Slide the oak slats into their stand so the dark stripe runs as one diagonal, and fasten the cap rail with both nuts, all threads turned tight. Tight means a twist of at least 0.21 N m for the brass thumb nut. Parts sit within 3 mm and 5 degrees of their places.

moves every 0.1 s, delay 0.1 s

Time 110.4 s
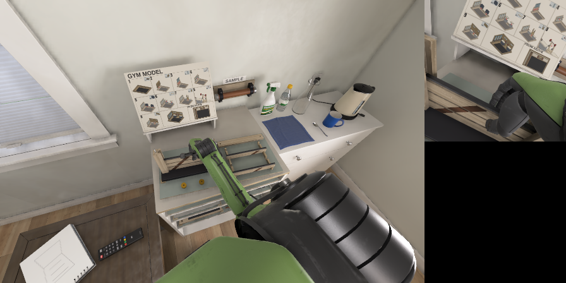C551 R477666361483598499479497598025t515527624i524566626m506567625r490540566e533638280 E467552

R506464486502500500500t500502500i500499500m500499500
R515466476502500500500t500505499i500497499m500498499
R523473469503500499500t501510498i499495499m500495499r500500497
R532484469503501499500t499499500i500501500m500500501r500500501
R539495473504503499500t500501500i500499500m500499500r500500501
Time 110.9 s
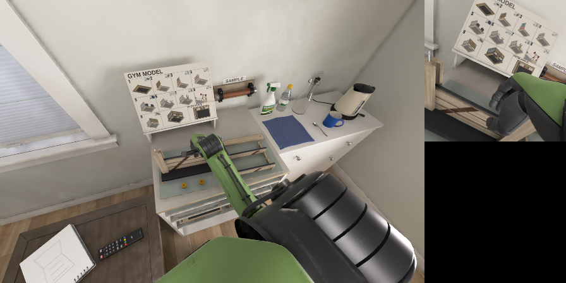C551 R484650351483598503479493597013t516534623i523561624m506563624r490540564e542638274 E467552

R544505480504505498500t499494502i501504501m500503501
R546512487504505498500
R546517493504505498500
R546519497503504498500i500501500
R546520501502502499500
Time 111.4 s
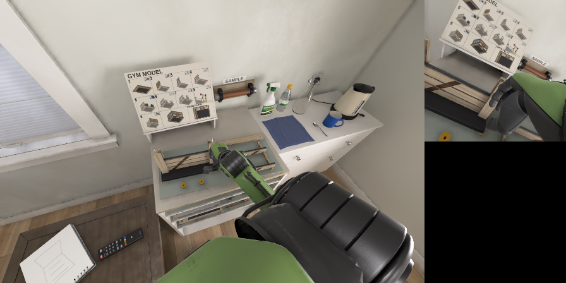C551 R507654343487598512486486598022t515528624i524565625m506565625r490540566e576628267 E467552

R546521503502501499500
R546522505500499499500
R546521507498498500500
R546520509497498500500
R545518511495497500500
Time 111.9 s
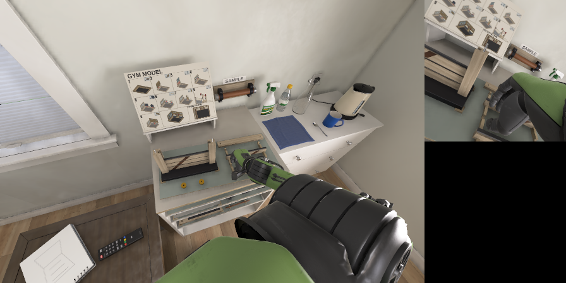C551 R532665346487598512485486598022t515528625i524565625m506566625r490540566e604600278 E467552

R545517512494496500500
R545515514493496499500
R542513515494497499500
R537511514495497499500
R529508510496498500500
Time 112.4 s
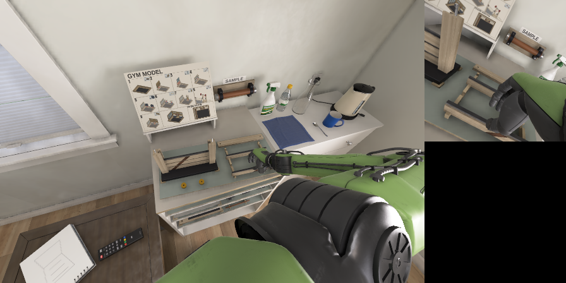C551 R555674352487599501479497598022t515528625i524565625m506566625r490540566e609577294 E467552

R521505506497498500500
R511503503
hold
hold
hold
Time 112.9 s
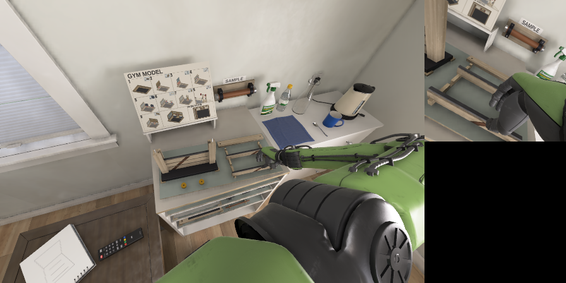C551 R562676354487599497477500597022t515528625i524565625m506566625r490540566e609574296 E467552

R499502500e500502501
R499509500e500509501
R500517500e500517500
R500523500e501525496
R500525501e501526497
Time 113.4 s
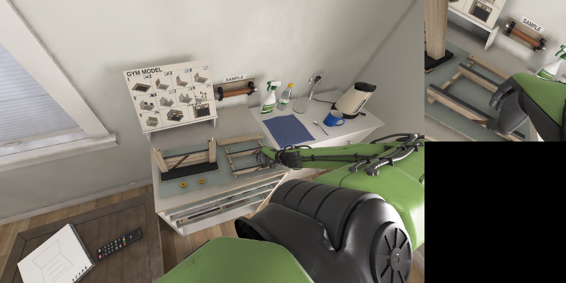C551 R563676354487599497477500597022t515528625i524565625m506566625r490540566e609576296 E467552

R499521501e499521502
R499514501e499512504
hold
hold
hold
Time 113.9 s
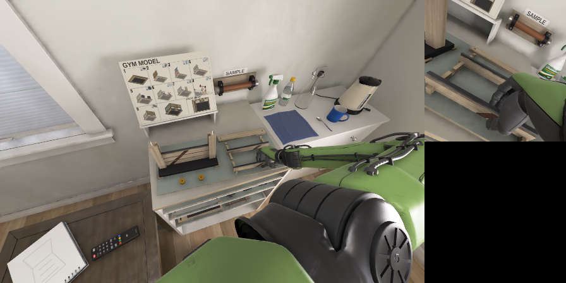C551 R562676355487599497477500597022t515528625i524565625m506566625r490540566e609573297 E467552

hold
hold
Rt500506500i500496500m500495500
hold
Rt500506500i500495500m500495500
